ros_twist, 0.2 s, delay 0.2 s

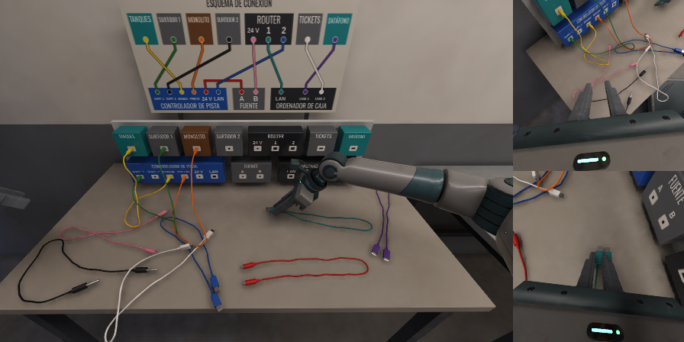R 664 -71 42, 18 54 -82, 95 -32 0, 16. L 500 550 245, 47 -33 -82, -57 -82 0, 30. Base. Head 0 36. Camera 140 1 589, 81 0 -59, 0 -100 0

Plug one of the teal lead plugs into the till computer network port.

right_twist: {linear: {x: 0.095, y: -0.042, z: 0.036}, angular: {x: -0.01, y: -0.01, z: -1.27}}
right_gripper: {position: 0.000}
left_twist: {linear: {x: 0.000, y: 0.000, z: 0.000}, angular: {x: 0.00, y: 0.00, z: 0.00}}
left_gripper: {position: 0.030}
cmd_vel: {linear: {x: 0.000, y: 0.000}, angular: {z: 0.00}}
head: {pan: 0.00, tilt: 0.00}
